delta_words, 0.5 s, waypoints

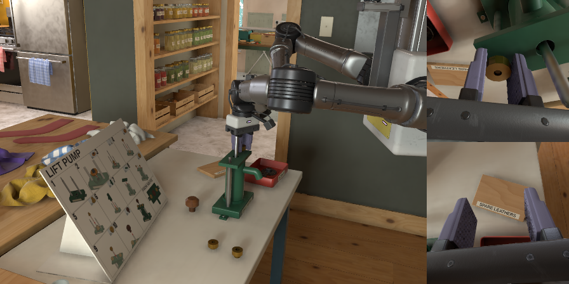R 117 404 1435, -73 62 29, 37 0 93, 57. L 100 441 1211, 0 100 0, -80 0 -60, 27. Base. Camera 617, 1 33 94, 100 -3 0

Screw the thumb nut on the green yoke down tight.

R up 1 L right 0 tipnear 1 cw 69 close 27 B500500500
